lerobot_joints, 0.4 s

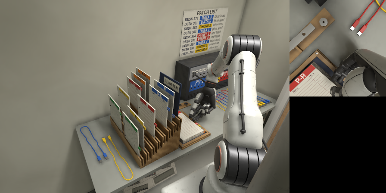R joints 39 41 86 -15 88 8, 504 -238 65, -23 83 -50, 5 -51 -86, 16, tips 21 51 176, 33 82 178, 10 94 181, -14 61 79, -32 59 72. Torso joints 503. Base. Camera -100 373 705, 76 -37 -53, -44 -90 -1
{"j1.pos": 39.2, "j2.pos": 41.5, "j3.pos": 85.8, "j4.pos": -14.9, "j5.pos": 87.9, "j6.pos": 8.1, "grip.pos": 12, "thumb_x.pos": 20.8, "thumb_y.pos": 50.8, "thumb_z.pos": 176.5, "index_x.pos": 33.3, "index_y.pos": 82.2, "index_z.pos": 178.0, "middle_x.pos": 9.5, "middle_y.pos": 94.2, "middle_z.pos": 181.5, "ring_x.pos": -14.3, "ring_y.pos": 61.0, "ring_z.pos": 79.3, "little_x.pos": -31.9, "little_y.pos": 59.2, "little_z.pos": 71.7, "t1.pos": 503.0, "forward.pos": 0.0, "left.pos": 0.0, "turn_left.pos": 0.0}

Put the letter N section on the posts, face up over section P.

{"j1.pos": 37.4, "j2.pos": 33.6, "j3.pos": 86.6, "j4.pos": -19.7, "j5.pos": 89.1, "j6.pos": 12.5, "grip.pos": 9, "thumb_x.pos": 20.9, "thumb_y.pos": 49.9, "thumb_z.pos": 176.4, "index_x.pos": 33.3, "index_y.pos": 83.1, "index_z.pos": 177.9, "middle_x.pos": 8.5, "middle_y.pos": 84.1, "middle_z.pos": 178.1, "ring_x.pos": -14.2, "ring_y.pos": 57.7, "ring_z.pos": 87.9, "little_x.pos": -30.6, "little_y.pos": 57.5, "little_z.pos": 78.5, "t1.pos": 503.4, "forward.pos": 0.0, "left.pos": 0.0, "turn_left.pos": 0.0}
